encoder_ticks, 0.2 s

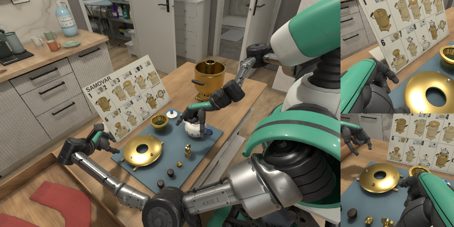R joints 82 37 -90 136 31 -73 119, 373 70 160, 3 55 -83, 100 -5 1, 72, tips 15 -12 123, 15 106 124, 6 43 75, -10 40 66, -22 38 60. L joints 54 38 -23 59 86 -80 -18, 599 277 119, -25 -49 -83, -89 45 0, 32, tips 15 -15 124, 15 -79 125, 6 -44 74, -10 -40 66, -21 -39 60. Torso joints 265. Base. Camera 95 520 699, 48 -59 -65, -80 -59 -6
2981,2471,1019,3595,2395,1219,3404,72,15,-12,123,15,106,124,6,43,75,-10,40,66,-22,38,60,2667,2480,1790,2719,3029,1133,1843,32,15,-15,124,15,-79,125,6,-44,74,-10,-40,66,-21,-39,60,265,0,0,2048

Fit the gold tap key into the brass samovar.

2963,2476,1001,3591,2366,1227,3403,61,15,-3,124,15,97,125,6,43,74,-10,40,66,-21,38,60,2667,2480,1790,2719,3029,1133,1843,32,15,-15,124,15,-79,125,6,-44,74,-10,-40,65,-21,-39,59,265,0,0,2048
